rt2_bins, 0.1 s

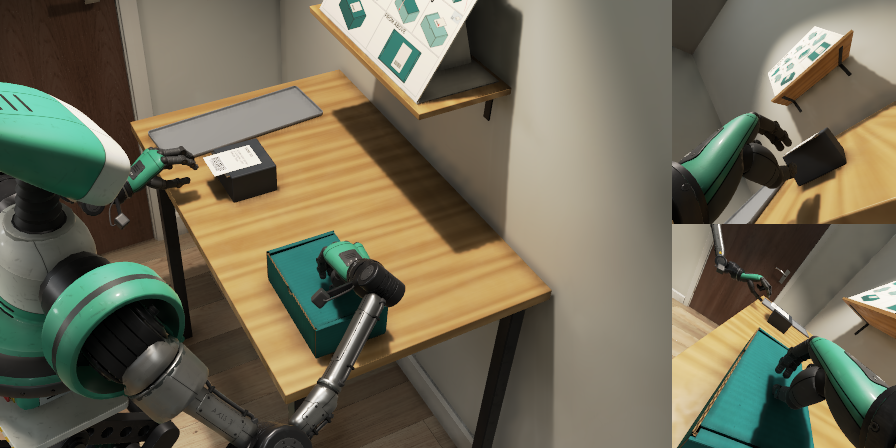R 510 -138 100, 11 37 -92, 26 89 38, 16, tips 15 31 125, 23 61 125, 6 61 125, -10 40 66, -21 39 60. L 502 340 76, 87 -14 -47, -46 7 -89, 26, tips 15 -26 125, 24 -67 126, 6 -68 126, -10 -40 66, -22 -39 59. Base. Camera -250 -992 1255, 50 56 -66, 75 -66 2

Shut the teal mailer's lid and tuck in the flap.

0 129 122 133 122 130 128 166 128 128 128 128 128 128 128 128 128 128 128 128 128 128 128 134 126 128 128 128 128 186 128 128 128 128 128 128 128 128 128 128 128 128 128 128 128 128 128 128
